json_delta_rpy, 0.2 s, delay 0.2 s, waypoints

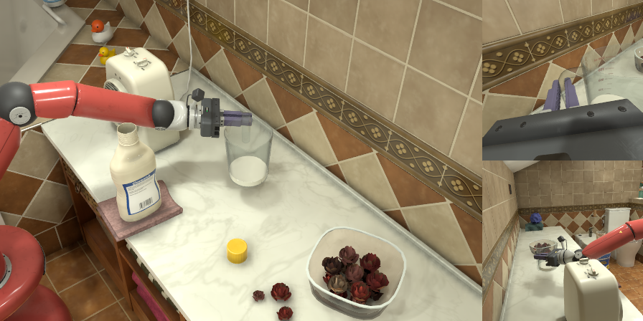R 784 -219 178, 83 -55 -10, -56 -83 -2, 10. Camera 99 -1112 1004, 45 61 -65, 80 -60 0

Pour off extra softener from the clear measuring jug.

{"arm": {"position": {"x": -28.8, "y": -3.8, "z": 91.7}, "rotation": {"roll": 3.7, "pitch": -3.9, "yaw": -4.6}, "grip": 0.00}}
